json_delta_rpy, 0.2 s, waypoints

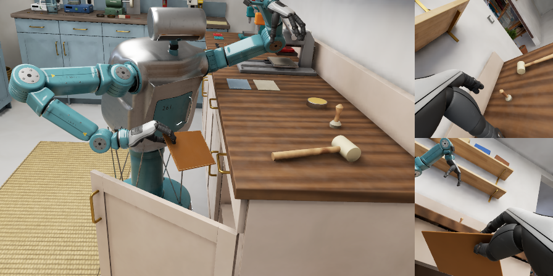R 428 -232 440, 44 75 -49, 52 23 82, 0, tips 16 41 124, 21 55 125, 1 52 124. L 539 220 745, 26 0 -97, -97 0 -26, 96, tips 15 12 123, 21 -106 124, 4 -106 125. Camera 1200 -938 965, -59 68 -44, 73 68 6

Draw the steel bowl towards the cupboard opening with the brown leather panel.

{"right": {"position": {"x": 17.3, "y": 13.9, "z": -49.5}, "rotation": {"roll": -0.6, "pitch": 3.5, "yaw": -6.5}, "thumb": {"thumb_x": 4.1, "thumb_y": 31.8, "thumb_z": -16.0}, "index": {"index_x": -1.9, "index_y": -20.0, "index_z": -10.3}, "middle": {"middle_x": 3.4, "middle_y": -11.5, "middle_z": -6.7}}, "left": {"position": {"x": 0.3, "y": 0.0, "z": -0.2}}}
